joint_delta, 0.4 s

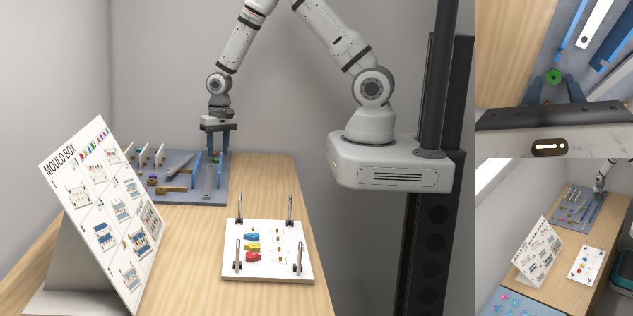R joints 17 38 116 0 26 43, 511 -133 44, -1 0 -100, 86 50 0, 42. Torso joints 586. Base. Camera 431 1720 537, 1 -96 -27, -100 -2 4

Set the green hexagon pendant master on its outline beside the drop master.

R499505501495491496501 B500500500
